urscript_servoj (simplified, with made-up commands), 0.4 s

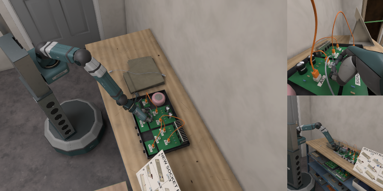R joints 71 67 79 -27 57, 345 -706 43, 66 -35 -67, -39 -92 9, 2, tips 18 34 107, 18 56 108, 6 45 62. Torso joints 649. Base. Camera -188 -1208 1410, 37 41 -83, 74 -67 0
servoj([1.2352, 1.1650, 1.3746, -0.4712, 0.9945])
rq_move(249)
set_thumb([0.018, 0.034, 0.107])
set_index([0.018, 0.056, 0.108])
set_middle([0.006, 0.045, 0.062])
set_torso([0.649])
set_base([0.000, 0.000, 0.0000])

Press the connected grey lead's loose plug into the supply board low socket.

servoj([1.2365, 1.1698, 1.3695, -0.4716, 0.9942])
rq_move(255)
set_thumb([0.019, 0.040, 0.103])
set_index([0.020, 0.048, 0.104])
set_middle([0.006, 0.045, 0.063])
set_base([0.000, 0.000, -0.0002])
